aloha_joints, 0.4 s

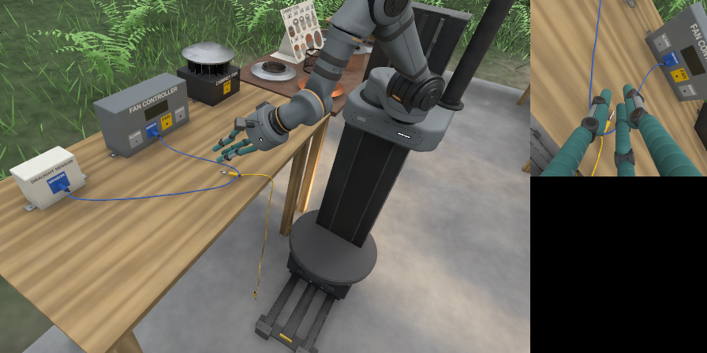R joints -33 65 36 126 67 -41 80, 510 -278 955, 21 -70 -68, 21 -65 73, 22. Torso joints 780. Base. Camera 1019 175 1477, -64 -39 -66, -58 81 8
[-0.579, 1.133, 0.632, 2.207, 1.168, -0.716, 1.396, 0.17, 0.780, 0.000, 0.000, 0.000]

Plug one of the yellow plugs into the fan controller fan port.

[-0.576, 1.126, 0.637, 2.201, 1.175, -0.714, 1.389, 0.17, 0.780, -0.081, -0.005, 0.063]
